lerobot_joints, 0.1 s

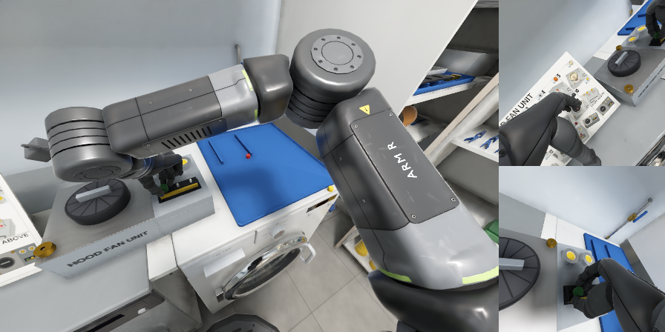R joints 126 1 -102 97 84 -92 115, 461 65 125, 0 0 -100, 93 -37 0, 17, tips 16 30 124, 23 63 126, 6 61 124, -10 43 56, -22 42 51. L joints 125 100 -76 124 97 -92 20, 331 422 204, 0 0 -100, -100 9 0, 96, tips 15 12 123, 21 -106 124, 4 -106 125, -13 -107 122, -28 -104 102. Torso joints 205. Base. Head -20 35. Camera 141 -27 446, 69 -28 -67, -34 -94 5
{"right_j1.pos": 126.0, "right_j2.pos": 1.2, "right_j3.pos": -101.8, "right_j4.pos": 97.0, "right_j5.pos": 83.6, "right_j6.pos": -91.6, "right_j7.pos": 114.9, "right_grip.pos": 17, "right_thumb_x.pos": 16.2, "right_thumb_y.pos": 30.3, "right_thumb_z.pos": 124.4, "right_index_x.pos": 23.3, "right_index_y.pos": 62.6, "right_index_z.pos": 125.8, "right_middle_x.pos": 6.3, "right_middle_y.pos": 61.3, "right_middle_z.pos": 124.4, "right_ring_x.pos": -10.0, "right_ring_y.pos": 42.9, "right_ring_z.pos": 55.5, "right_little_x.pos": -22.0, "right_little_y.pos": 42.3, "right_little_z.pos": 50.7, "left_j1.pos": 125.4, "left_j2.pos": 99.9, "left_j3.pos": -76.0, "left_j4.pos": 123.8, "left_j5.pos": 96.9, "left_j6.pos": -92.0, "left_j7.pos": 20.1, "left_grip.pos": 100, "left_thumb_x.pos": 15.1, "left_thumb_y.pos": 12.0, "left_thumb_z.pos": 123.1, "left_index_x.pos": 21.1, "left_index_y.pos": -105.7, "left_index_z.pos": 124.2, "left_middle_x.pos": 4.0, "left_middle_y.pos": -106.2, "left_middle_z.pos": 125.3, "left_ring_x.pos": -12.5, "left_ring_y.pos": -106.9, "left_ring_z.pos": 121.5, "left_little_x.pos": -28.1, "left_little_y.pos": -104.4, "left_little_z.pos": 102.2, "t1.pos": 204.6, "forward.pos": 0.0, "left.pos": 0.0, "turn_left.pos": 0.0, "pan.pos": -20.1, "tilt.pos": 35.0}

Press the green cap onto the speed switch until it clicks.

{"right_j1.pos": 126.0, "right_j2.pos": 1.1, "right_j3.pos": -101.8, "right_j4.pos": 97.0, "right_j5.pos": 83.6, "right_j6.pos": -91.6, "right_j7.pos": 114.9, "right_grip.pos": 20, "right_thumb_x.pos": 16.3, "right_thumb_y.pos": 30.4, "right_thumb_z.pos": 124.4, "right_index_x.pos": 23.3, "right_index_y.pos": 65.0, "right_index_z.pos": 125.7, "right_middle_x.pos": 6.3, "right_middle_y.pos": 63.7, "right_middle_z.pos": 125.5, "right_ring_x.pos": -10.0, "right_ring_y.pos": 41.9, "right_ring_z.pos": 57.5, "right_little_x.pos": -21.3, "right_little_y.pos": 41.4, "right_little_z.pos": 51.5, "left_j1.pos": 125.4, "left_j2.pos": 99.9, "left_j3.pos": -76.0, "left_j4.pos": 123.8, "left_j5.pos": 96.9, "left_j6.pos": -92.0, "left_j7.pos": 20.1, "left_grip.pos": 100, "left_thumb_x.pos": 15.1, "left_thumb_y.pos": 12.0, "left_thumb_z.pos": 123.1, "left_index_x.pos": 21.1, "left_index_y.pos": -105.6, "left_index_z.pos": 124.2, "left_middle_x.pos": 4.0, "left_middle_y.pos": -106.2, "left_middle_z.pos": 125.3, "left_ring_x.pos": -12.5, "left_ring_y.pos": -106.9, "left_ring_z.pos": 121.5, "left_little_x.pos": -28.1, "left_little_y.pos": -104.4, "left_little_z.pos": 102.2, "t1.pos": 204.6, "forward.pos": 0.0, "left.pos": -0.1, "turn_left.pos": 0.0, "pan.pos": -20.0, "tilt.pos": 35.0}
